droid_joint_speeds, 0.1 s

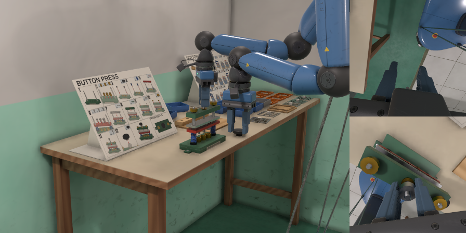R joints -25 24 75 0 -99 164, 533 -1 166, 0 0 -100, 66 -75 0, 27. L joints -16 -16 116 0 -100 -70, 325 145 132, 0 -1 -100, -100 -7 0, 37. Torso joints 829. Base. Camera -223 1343 502, 53 -81 -25, -83 -55 0

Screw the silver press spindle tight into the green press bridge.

[0.00, 0.00, -0.01, 0.00, 0.00, 0.04, 0.55, 0.01, 0.00, 0.00, 0.00, 0.00, -0.01, 0.61, 0.000, 0.000, 0.000, 0.00]
